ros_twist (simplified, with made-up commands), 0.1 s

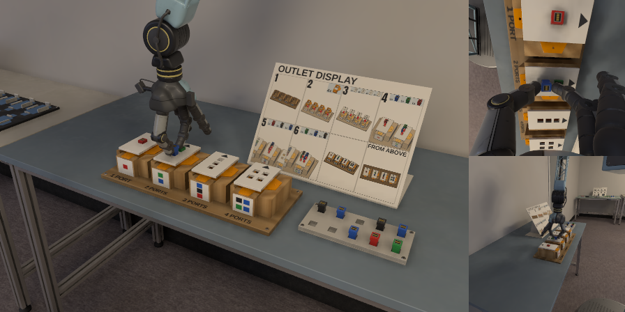R 501 -19 109, 4 4 -100, 97 22 5, 18, tips 0 -23 176, 30 101 174, 0 19 178, -30 107 171. Camera -120 -791 577, 66 60 -46, 68 -74 1

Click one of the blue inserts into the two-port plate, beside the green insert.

twist: {linear: {x: 0.000, y: 0.000, z: 0.000}, angular: {x: 0.00, y: 0.00, z: 0.00}}
gripper: {position: 0.020}
thumb: {thumb_x: 0.000, thumb_y: -0.018, thumb_z: 0.004}
index: {index_x: 0.000, index_y: 0.000, index_z: 0.000}
middle: {middle_x: 0.000, middle_y: 0.013, middle_z: 0.003}
ring: {ring_x: 0.000, ring_y: 0.000, ring_z: 0.000}
